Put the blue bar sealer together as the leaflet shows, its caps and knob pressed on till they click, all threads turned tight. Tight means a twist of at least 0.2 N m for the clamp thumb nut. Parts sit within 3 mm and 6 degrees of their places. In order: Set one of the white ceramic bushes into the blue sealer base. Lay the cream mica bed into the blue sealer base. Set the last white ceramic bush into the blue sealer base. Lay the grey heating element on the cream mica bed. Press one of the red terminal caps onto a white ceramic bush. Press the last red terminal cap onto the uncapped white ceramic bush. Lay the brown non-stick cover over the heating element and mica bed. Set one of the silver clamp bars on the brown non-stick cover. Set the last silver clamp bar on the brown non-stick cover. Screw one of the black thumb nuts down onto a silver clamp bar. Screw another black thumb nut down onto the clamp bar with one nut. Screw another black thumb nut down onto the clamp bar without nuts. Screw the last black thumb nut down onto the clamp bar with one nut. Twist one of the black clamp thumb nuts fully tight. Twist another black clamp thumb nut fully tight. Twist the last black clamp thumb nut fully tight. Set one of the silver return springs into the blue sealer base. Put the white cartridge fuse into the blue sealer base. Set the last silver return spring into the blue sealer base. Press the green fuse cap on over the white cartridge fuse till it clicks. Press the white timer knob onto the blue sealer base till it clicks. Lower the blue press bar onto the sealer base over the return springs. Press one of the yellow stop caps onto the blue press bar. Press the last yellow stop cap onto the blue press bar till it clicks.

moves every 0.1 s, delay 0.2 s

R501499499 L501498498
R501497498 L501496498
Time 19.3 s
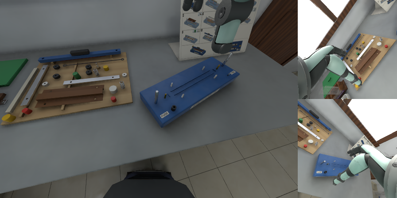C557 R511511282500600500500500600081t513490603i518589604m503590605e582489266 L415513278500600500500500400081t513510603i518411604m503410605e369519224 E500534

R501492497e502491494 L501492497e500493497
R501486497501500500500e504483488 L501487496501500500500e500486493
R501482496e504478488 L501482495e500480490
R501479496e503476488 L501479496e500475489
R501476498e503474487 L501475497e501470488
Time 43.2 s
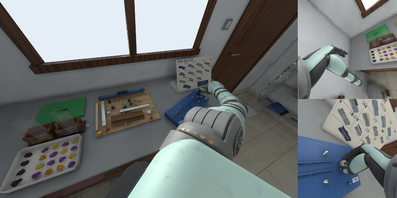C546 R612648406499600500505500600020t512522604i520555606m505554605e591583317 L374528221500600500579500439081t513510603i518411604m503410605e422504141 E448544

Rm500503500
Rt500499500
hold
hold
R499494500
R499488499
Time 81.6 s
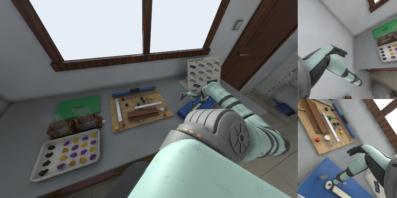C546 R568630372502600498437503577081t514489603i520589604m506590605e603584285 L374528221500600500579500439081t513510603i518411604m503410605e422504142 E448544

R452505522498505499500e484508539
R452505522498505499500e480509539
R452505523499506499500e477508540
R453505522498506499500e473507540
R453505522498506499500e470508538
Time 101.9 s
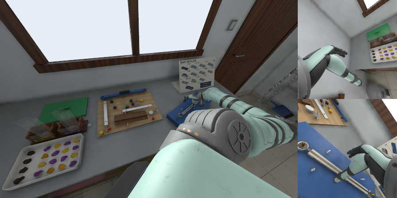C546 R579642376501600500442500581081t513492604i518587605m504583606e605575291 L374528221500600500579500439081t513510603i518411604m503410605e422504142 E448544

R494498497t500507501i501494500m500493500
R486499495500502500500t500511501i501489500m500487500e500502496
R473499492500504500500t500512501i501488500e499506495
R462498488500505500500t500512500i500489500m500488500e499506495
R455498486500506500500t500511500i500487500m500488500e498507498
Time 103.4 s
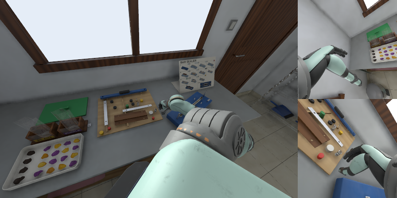C546 R524642359501600500465500594025t513521604i520558605m505559605e591602292 L374528221500600500579500439081t513510603i518411604m503410605e422504142 E448544

R450499484500507500500
R451499484500507500500
R451499484500506500500
R450499484500506500500
R450498484500506500500
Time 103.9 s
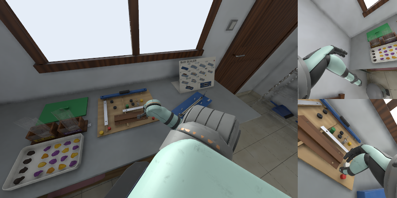C546 R496642350501600500478500597026t512520604i520559605m505558605e565621297 L374528221500600500579500439081t513510603i518411604m503410605e422504142 E448544

R451498484499507501500e446510497
R451499484499507501500e452503504
R451499485500506500500e455499508
R452499485500506500500e453497503
R452499485500507501500e451495495
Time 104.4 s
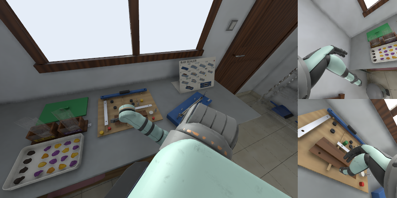C546 R467642341500600500491501600026t512520604i520559605m505558605e534629295 L374528221500600500579500439081t513510603i518411604m503410605e422504142 E448544

R453499485500506501500e453493492
R460503486500505501500e463492494
R470508490500504501500
R485510495
R497509499
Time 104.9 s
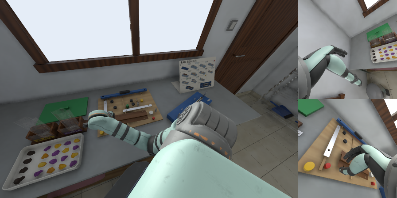C546 R441643333501600500503500600026t512520604i520559605m505558605e509626293 L374528221500600500579500439081t513510603i518411604m503410605e423504142 E448544

R502505501
R502502500
hold
hold
hold
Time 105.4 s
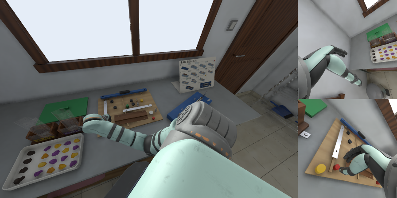C546 R437647331500600500504500600026t512520604i520559605m505558605e506625293 L374528221500600500579500439081t513510603i518411604m503410605e422504142 E448544

hold
hold
hold
R502499501
R503499501
hold
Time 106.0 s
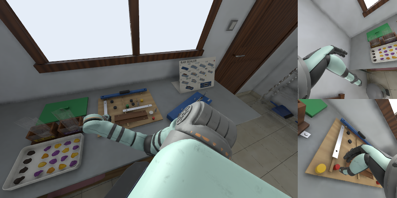C546 R437647331500600500504500600026t512520604i520559605m505558605e507625293 L374528221500600500579500439081t513510603i518411604m503410605e422504142 E448544

hold
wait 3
R501505499t500498500i500502500m500502500
R501511499500501500500
R501517499
R501520499
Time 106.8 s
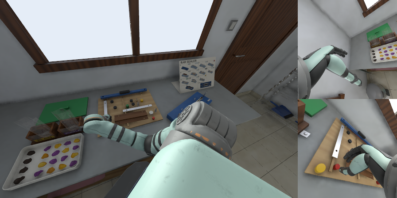C546 R437649331500600500504500600026t512520604i520559605m505558605e507625294 L374528221500600500579500439081t513510603i518411604m503410605e423504142 E448544

R501516500e505500507
R501509500
R501504500
hold
hold
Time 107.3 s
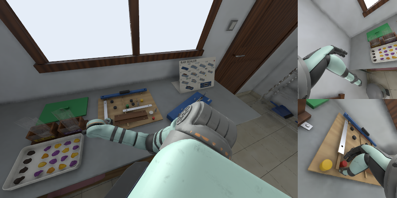C546 R437658331500600500505500600030t512518604i520561605m505560605e509625296 L374528221500600500579500439081t513510603i518411604m503410605e422504142 E448544

hold
Rt501503500i500498500m500498500
Rt500505500i500496500m500495500
hold
Rt500504500i500496500m500495500
Rt500504500i500496500m500495500
Ri500496500m500495500
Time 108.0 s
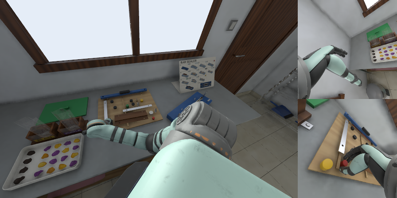C546 R437658331500600500505500600023t512522604i520558605m505556605e509625296 L374528221500600500579500439081t513510603i518411604m503410605e422504142 E448544

Rt500503500i500496500m500495500
Rt500504500i500496500m500495500
Rt500499500i500495500m500499500
Rt500501500i499500500
Rt501506498i499499499m500498498
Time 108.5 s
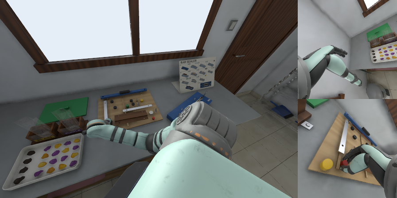C546 R437658331500600500505500600014t513525605i520553605m505550606e509625296 L374528221500600500579500439081t513510603i518411604m503410605e422504142 E448544

Rt501508498
R501497500t501506498m500497499
R501492500t500504499i500497499
R503486501
R513478502501498500500
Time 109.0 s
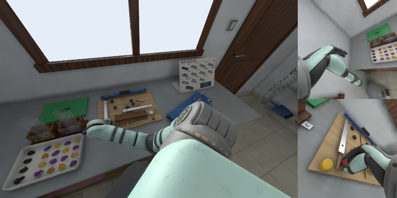C546 R437658331500600500505500600013t513526604i520553605m505550605e509625296 L374528221500600500579500439081t513510603i518411604m503410605e422504142 E448544

R525474504501497500500
R539479507500496500500e530507500
R549486509500494500500t500506499e542507504
R553488510500494500500m500497499e548505504
R554489510500494499500e549501504
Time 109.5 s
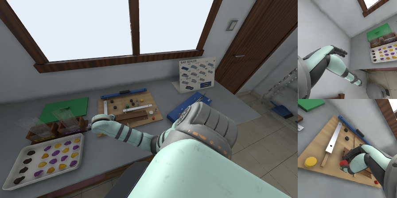C546 R447647333500600500501500600012t513526604i520552605m505550605e517628294 L374528221500600500579500439081t513510603i518411604m503410605e423504142 E448544

R553490510500494499500t500506498e550498504
R553489510500494499500e553494504
R553489509500494499500e555489504
R553489509500494500500e557483504
R553489510500494500500e560476503
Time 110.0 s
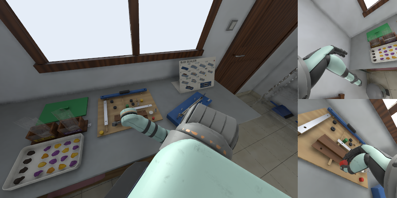C546 R476642338500600500489500599012t513526604i520552605m505550605e545627297 L374528221500600500579500439081t513510603i518411604m503410605e422504142 E448544

R553489510500494499500e560469501
R552489509500494499500e560462497
R552489509500494500500e560453494
R552489509500494500500e560439495
R552489509500494500500e551437487
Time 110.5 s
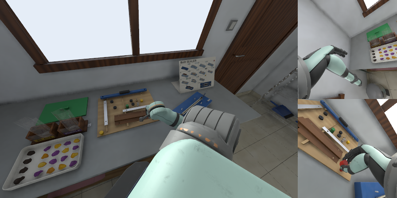C546 R505636344500600500477500597012t513526604i520552605m505550605e578612297 L374528221500600500579500439081t513510603i518411604m503410605e422504142 E448544

R551489509500494500500e540444476
R552490509500494500500e529450471
R551489509500494500500e520462466
R551490509500494499500e511479463
R552495509500494499500e503495464
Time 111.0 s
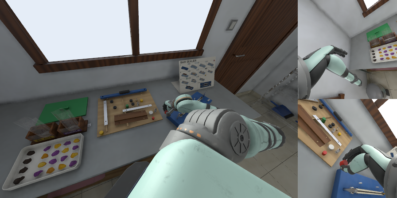C546 R533630349500600500465500594012t513526604i520552605m505550605e604580288 L374528221500600500579500439081t513510603i518411604m503410605e422504142 E448544

R549502509501495500500e497508468
R535516507501496500500e490525476
R520528503e484537484
R507525501500499499500e487528492
R500515501500499499500e493514498
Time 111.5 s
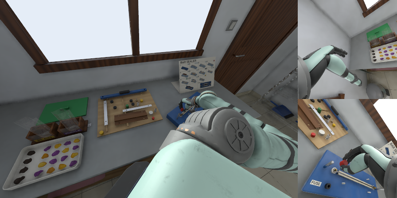C546 R559631355499600500455500590012t513526604i520552605m505550605e605580271 L374528221500600500579500439081t513510603i518411604m503410605e422504142 E448544

R499506500t499505499
Rt499504500i500498500
R500500500
Rt500504499
hold
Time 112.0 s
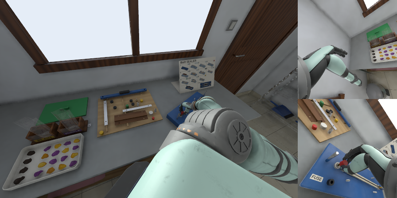C546 R561639355500600500454500589012t512526604i520552605m505550605e602588268 L374528221500600500579500439081t513510603i518411604m503410605e422504142 E448544

R499498500
Rt501505499
hold
hold
hold
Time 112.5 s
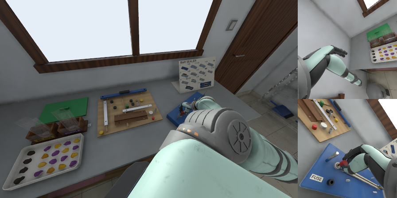C546 R561639355500600500454500589012t512526604i520552605m505550605e601588268 L374528221500600500579500439081t513510603i518411604m503410605e422504142 E448544

hold
Rt500506498
R498499500
hold
hold
hold
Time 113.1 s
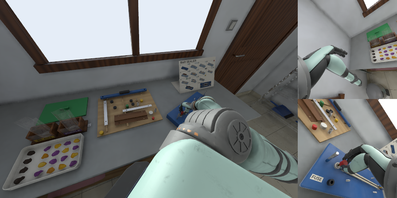C546 R561639355500600500454500589012t513526604i520552605m505550605e601588268 L374528221500600500579500439081t513510603i518411604m503410605e422504142 E448544

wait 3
R500500501501500501500
R500502501
R500506501501500501500
R500509501
R500509501
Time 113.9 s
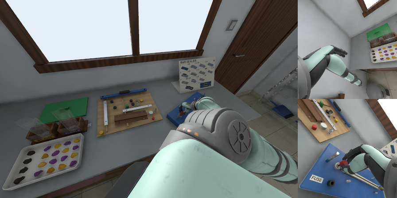C546 R561640355499600501454499589012t513527604i520552605m505550605e601589268 L374528221500600500579500439081t513510603i518411604m503410605e422504142 E448544

R499507500i499497499m500496498
R499504500
R500501500
Rm500497499
hold
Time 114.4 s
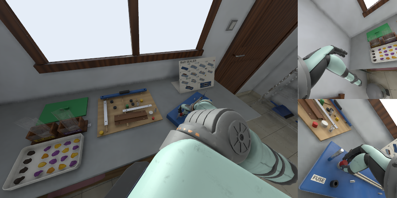C546 R561645355498600502454498589012t513526604i520552605m505549605e599591268 L374528221500600500579500439081t513510603i518411604m503410605e422504142 E448544

hold
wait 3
Rt501512496i499494498m500494497
R499499500t502522491i498489496m499489494
R498499499t504529486i497485494m499485492
hold
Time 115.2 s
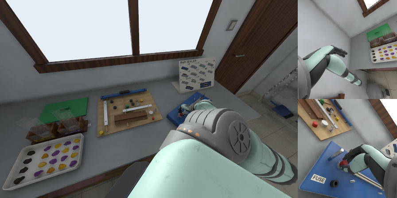C546 R561645355499600502454498589011t513527604i520551605m505549605e599591268 L374528221500600500579500439081t513510603i518411604m503410605e422504142 E448544

R498501500t504530486i498485494m500484492
R498504500t505532483i498482492m500482490
R498506500t505536479i497481491m500481489
R498508500t506538477m501481489
R498511500m500481488
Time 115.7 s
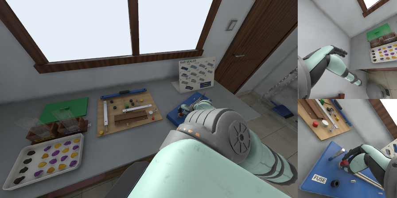C546 R560645355499600502454497589007t512529603i522548604m503548604e599592268 L374528221500600500579500439081t513510603i518411604m503410605e422504142 E448544

R498512500i492488494
R498512500
R498511501
R500511502i497484492
hold
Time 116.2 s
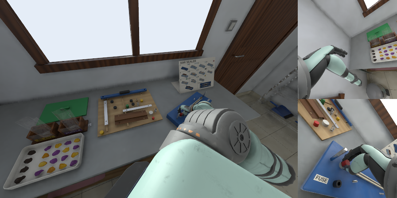C546 R560647356499600503454497589007t505530602i519548604m505551605e599593268 L374529221500600500579500439081t513510603i518411604m503410605e422504143 E448544

hold
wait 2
R502508502
R502505502
R502502502
R502500502
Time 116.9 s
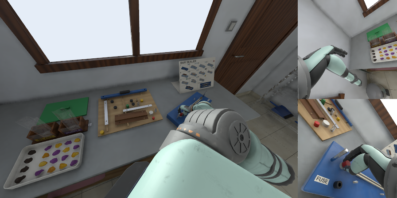C546 R560647356499600503454497589007t503530602i517548603m505551604e599593269 L374529222500600500579500439081t513510603i518411604m503410605e423504143 E448544

R502499502
hold
hold
Rt510529487i500486494m499482491
Rt504511497i500495499m500494498
Rt500499500i500501500m499500500
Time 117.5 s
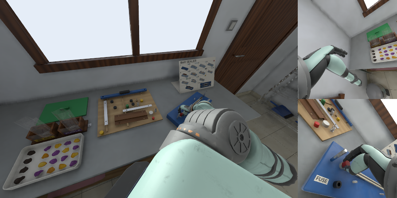C546 R560646355498600502454498589008t504530602i517548604m505552605e599592267 L374528221500600500579500439081t513510603i518411604m503410605e422504142 E448544

R501501502500500500500i499502500m498501500
Rt500499500i499503500m499502500
Rt501499500i499504501m500502500
Rt501497500i499506501m500504500
R502500502i499507501
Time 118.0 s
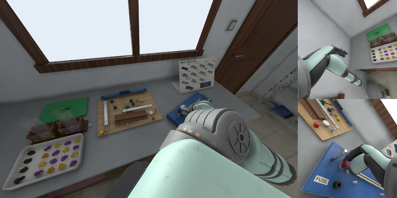C546 R560646355498600502454498589012t503527603i517548603m505554606e599592268 L374528221500600500579500439081t513510603i518411604m503410605e422504142 E448544

Rt501497499i499506500m500502499
Rt502497500i500502500
Rt505498501i502501500
Rt506499502i502500501m501499500
Rt506500502i503500501
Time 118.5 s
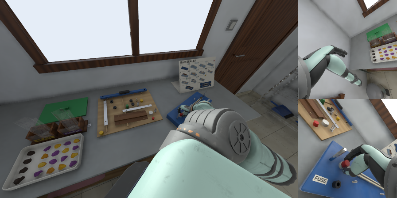C546 R560647355498600502454498589020t504523602i516555604m505557605e599592267 L374528221500600500579500439081t513510603i518411604m503410605e422504142 E448544

R500497500t505500502
R500495501499500499500i501500500
R500495501t502500500i501501500
R500495500499500499500e500500501
R500496500499500499500
